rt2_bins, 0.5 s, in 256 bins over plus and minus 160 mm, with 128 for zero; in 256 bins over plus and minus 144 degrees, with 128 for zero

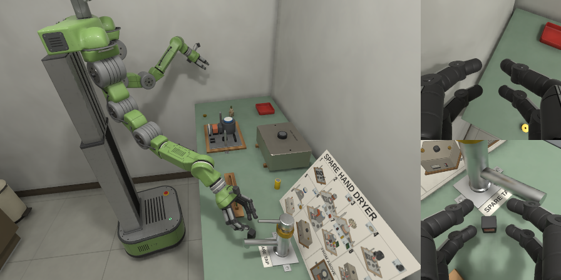R 461 -743 92, 43 -64 -64, -83 -55 0, 38, tips 19 -27 147, 18 27 147, -18 27 147, -18 -27 147. L 621 369 321, 69 14 -71, 21 -98 0, 21, tips 19 18 147, 18 -18 146, -18 -18 147, -18 18 147. Base. Camera 254 -1192 807, 18 80 -58, 96 -28 -8

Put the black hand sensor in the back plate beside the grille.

0 138 118 103 133 131 129 178 128 128 128 128 128 128 128 128 128 128 128 128 128 128 128 128 128 128 213 128 128 128 128 128 128 128 128 128 128 128 128 128 128 128
